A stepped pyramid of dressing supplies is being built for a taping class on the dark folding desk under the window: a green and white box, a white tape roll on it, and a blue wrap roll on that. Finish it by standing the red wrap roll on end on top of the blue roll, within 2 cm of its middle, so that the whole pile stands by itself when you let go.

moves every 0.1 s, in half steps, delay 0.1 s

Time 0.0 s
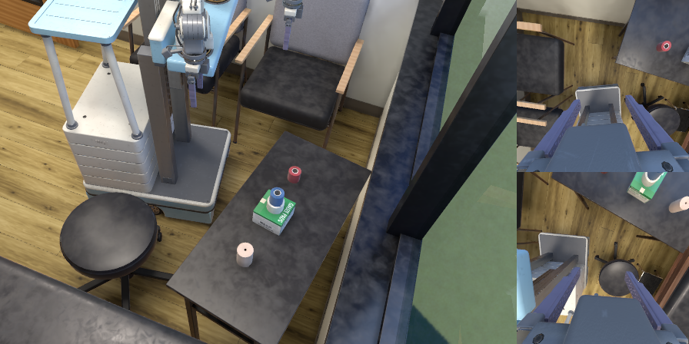C552 R469732515500600500486500401080e462629576 L544731593500600500485500401080e500639644

hold
R510508500
R526522499500502500500
R550542497500506500500
R570556496500510500500
R588568496500512500500
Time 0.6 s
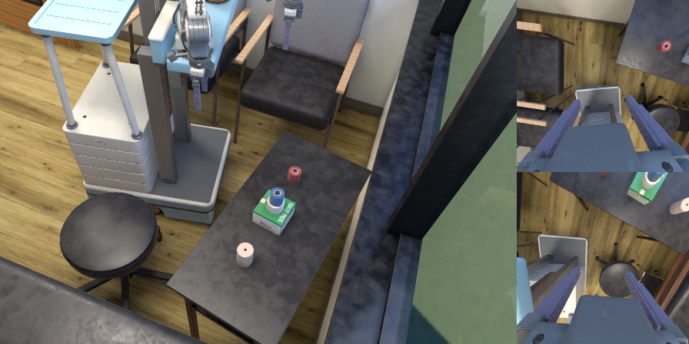C552 R476738514500600500483500401080e464630571 L544731593500600500486500401080e500639644

R602576496500514500500
R610580493500516498500
R614580493500520498500
R616580493500522498500
R616578493500522498500
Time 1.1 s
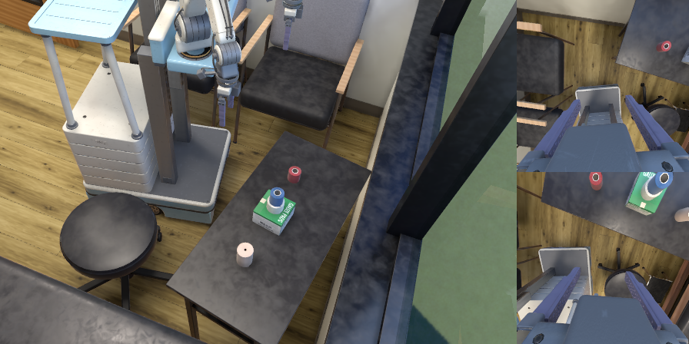C552 R498754513499600501471500404080e476635555 L544731593500600500486500401080e500639644

R616578493498522498500
R616578493498522498500
R616580493500522498500
R616582493500522498500
R614582493500522498500
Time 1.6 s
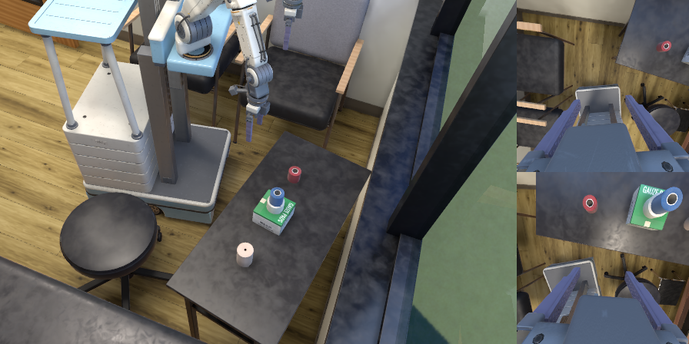C552 R522771511500600500457500410080e495647543 L544731593500600500486500401080e500639644

R612584495500522500500
R610586493500520500500
R608590493500518498500
R602594494500516498500
R596600496500516498500
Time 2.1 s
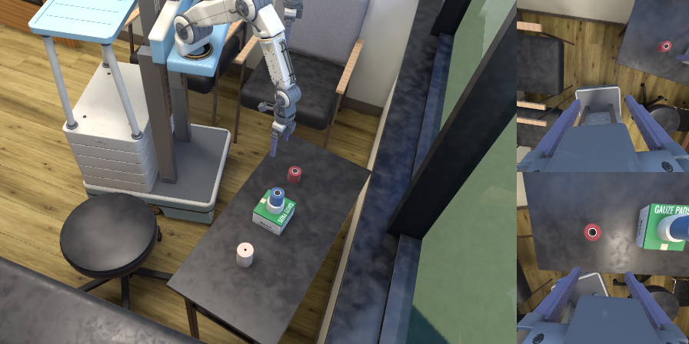C552 R545789510499600500444500417080e513665537 L544731593500600500486500401080e500639644

R584600496
R566598496
R546584497498502498500
R526570497
R514548500
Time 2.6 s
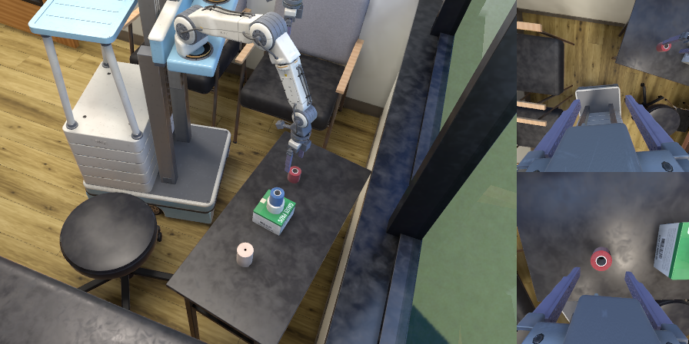C552 R558808509500600500440500420080e524685535 L545731593500600500486500401080e500639644

hold
hold
hold
R498504500
R500522498
R502544498
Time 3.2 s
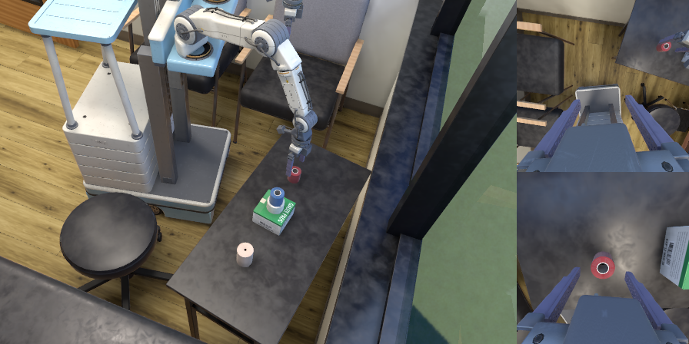C552 R558812509500600500440500420080e525688534 L545731593500600500486500401080e500639644

R504562498
R504566498
R504556498
R502542498
R502524498
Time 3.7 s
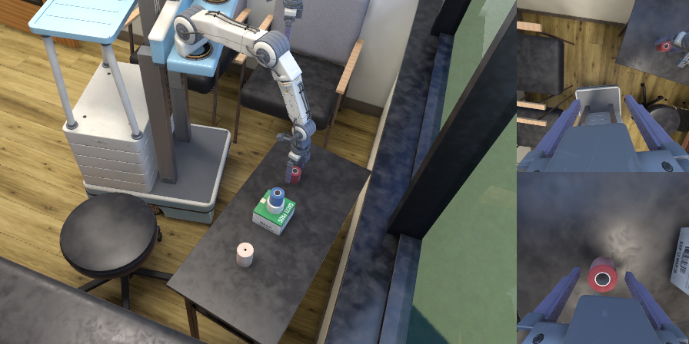C552 R559824509500600500440500420080e527699533 L545731593500600500486500401080e500639644

hold
hold
hold
R500500500500500500464
hold
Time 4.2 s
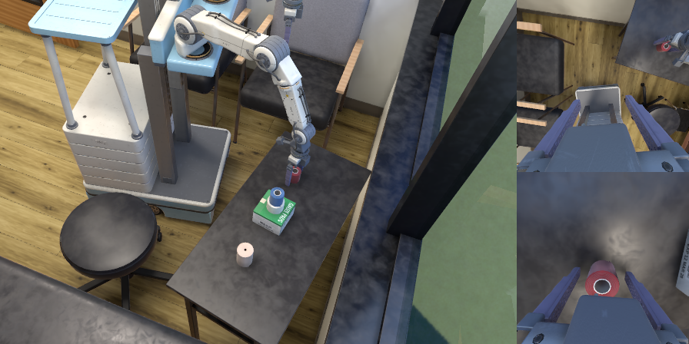C552 R559826508500600500440500420074e527701533 L544731593500600500486500401080e500639644

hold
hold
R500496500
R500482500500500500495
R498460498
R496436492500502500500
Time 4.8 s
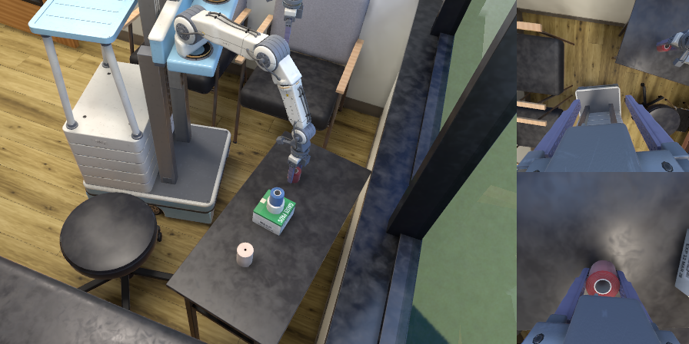C552 R559823508500600500440500420047e527698533 L545731593500600500486500401080e500639644

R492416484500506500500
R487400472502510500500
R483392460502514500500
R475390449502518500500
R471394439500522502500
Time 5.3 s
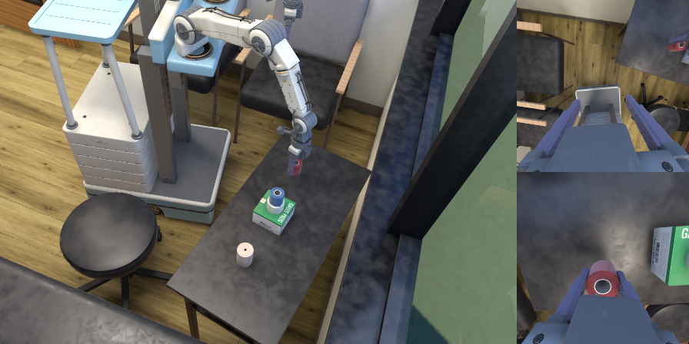C552 R556804502501600500434501425047e521683532 L544731593500600500486500401080e500639644

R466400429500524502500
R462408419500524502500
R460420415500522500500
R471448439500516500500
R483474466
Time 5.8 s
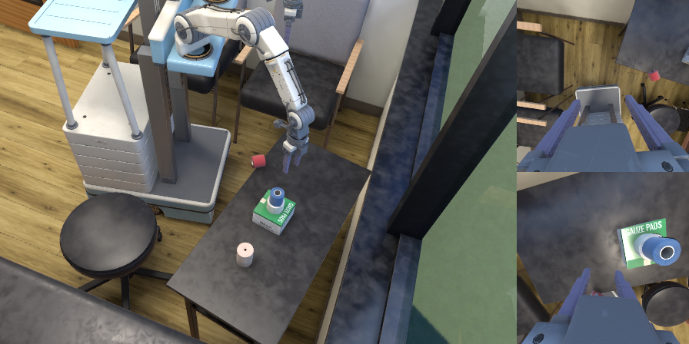C552 R549785487500600500423501436042e511674528 L544731593500600500486500401080e500639644

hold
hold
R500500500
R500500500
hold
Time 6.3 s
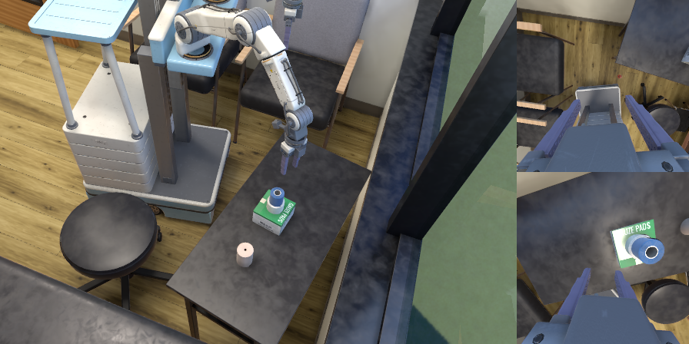C552 R548785485500600500422500437042e510674527 L544731593500600500486500401080e500639644

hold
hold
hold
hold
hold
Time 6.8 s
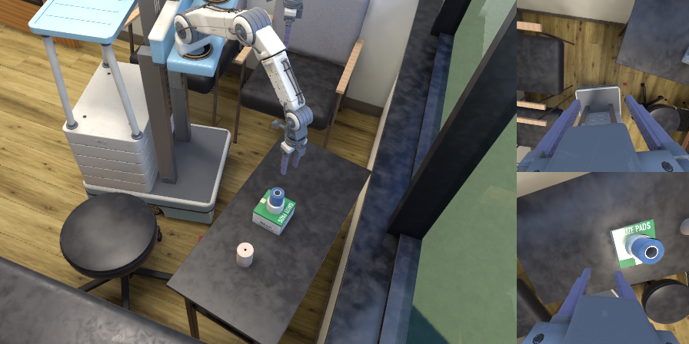C552 R548785485500600500422500437042e510674527 L544731593500600500486500401080e500639644

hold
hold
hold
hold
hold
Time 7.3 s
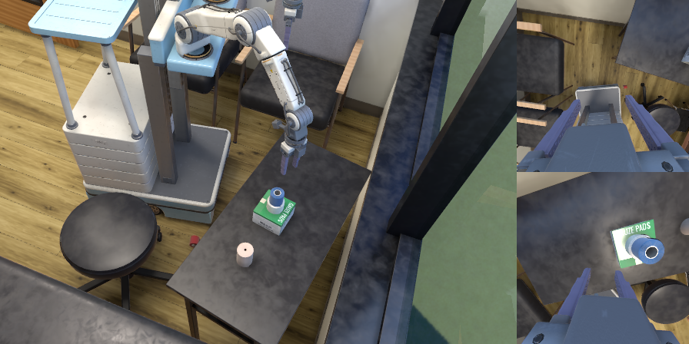C552 R548785485500600500422500437042e510674527 L544731593500600500486500401080e500639644

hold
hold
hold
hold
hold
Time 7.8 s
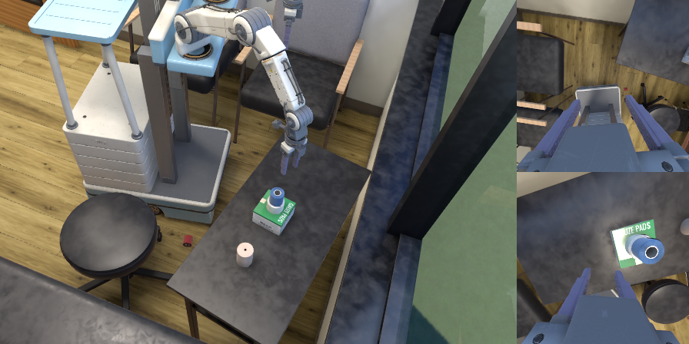C552 R548785485500600500422500437042e510674527 L544731593500600500486500401080e500639644

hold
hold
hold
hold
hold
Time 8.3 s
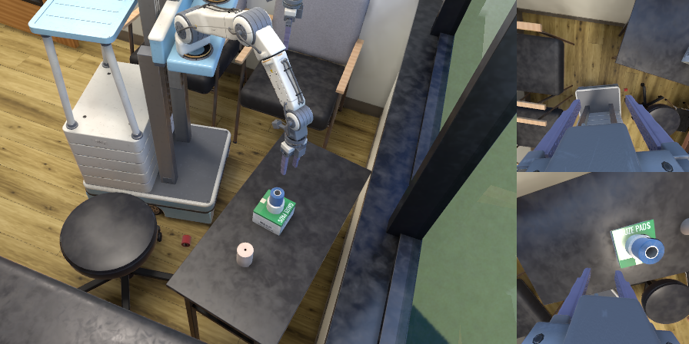C552 R548785485500600500422500437042e510674527 L544731593500600500486500401080e500639644

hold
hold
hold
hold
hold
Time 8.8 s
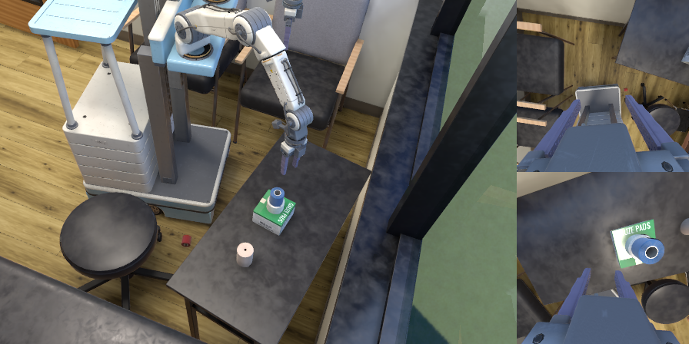C552 R548785485500600500422500437042e510674527 L544731593500600500486500401080e500639644

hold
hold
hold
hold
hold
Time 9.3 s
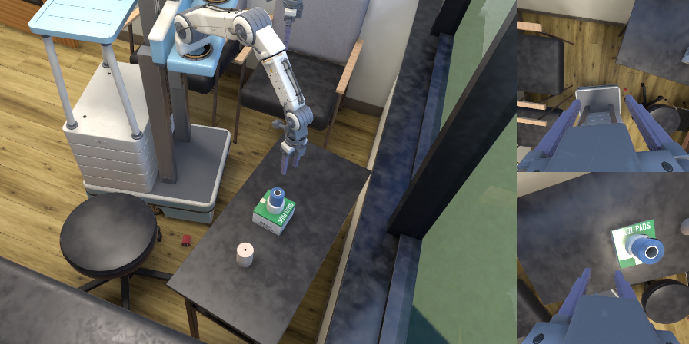C552 R548785485500600500422500437042e510674527 L544731593500600500486500401080e500639644

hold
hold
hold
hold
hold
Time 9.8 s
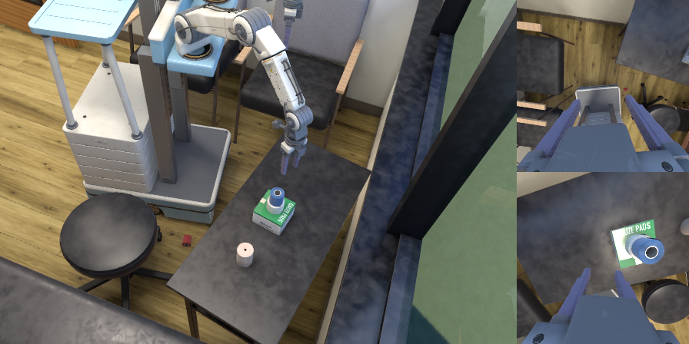C552 R548785485500600500422500437042e510674527 L544731593500600500486500401080e500639644

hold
R496500502500500500503
R482500512502502502500
R463502525502502502535
R441506539504504502500
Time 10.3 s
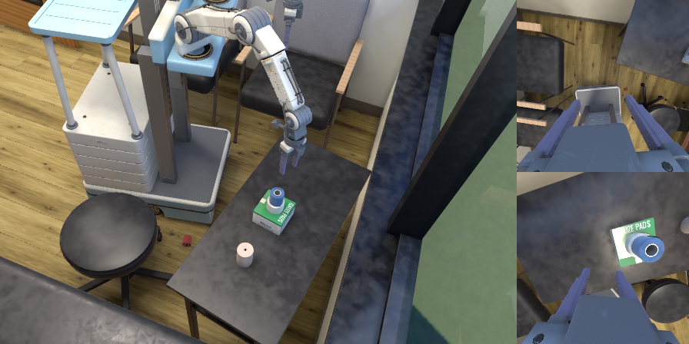C552 R546785487499600501422500438075e510673527 L545731593500600500486500401080e500639644

R421510550504504502500
R405516558502506502500
R397522562500508502500
R394528566498508500500
R393534564496510498500
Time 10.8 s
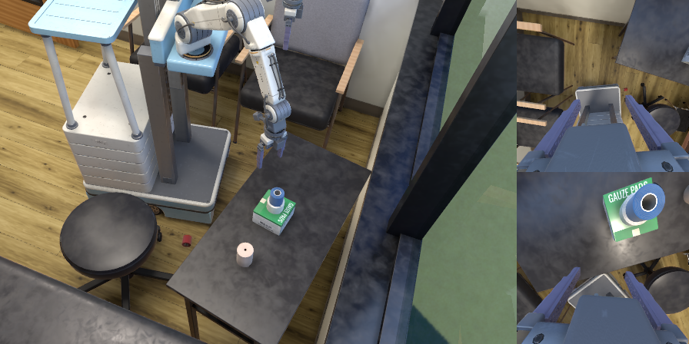C552 R527788498499600502419500441080e503664529 L545731593500600500486500401080e500639644

R393540562496510498500
R395548560496512498500
R399556556496514498500
R401566552498516498500
R407576548498516500500
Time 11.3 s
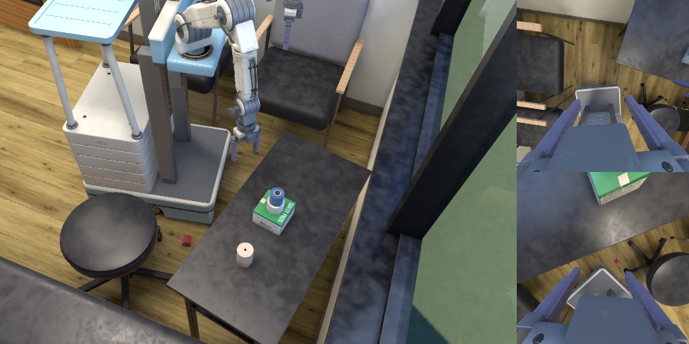C552 R506799511501600499414500449080e497663525 L544731593500600500486500401080e500639644

R413584542500516500500
R427586536502516500500
R439584527502514500500
R454572519502512502500
R468558511502508502500
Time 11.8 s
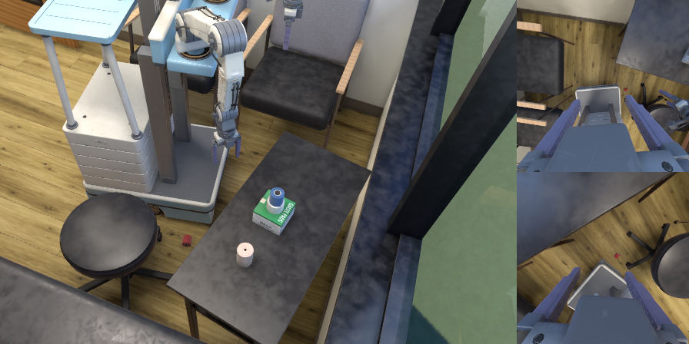C552 R491816518501600500409501458080e493679513 L545731593500600500486500401080e500639644

R482536504500506502500
R492518502
R496506502
R498502500500500500500
R500500500
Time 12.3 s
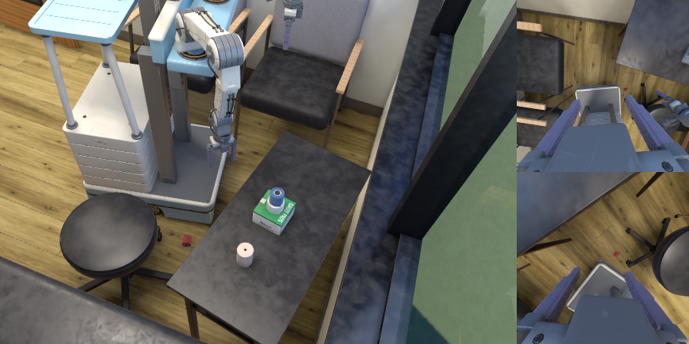C552 R489821519500600500408500460080e492684510 L544731593500600500486500401080e500639644

hold
hold
R484508500500502500500 L498500512
R464520501500506500500 L495500526
R440536501502510500500 L491500540
R424548504504514500500 L489500550
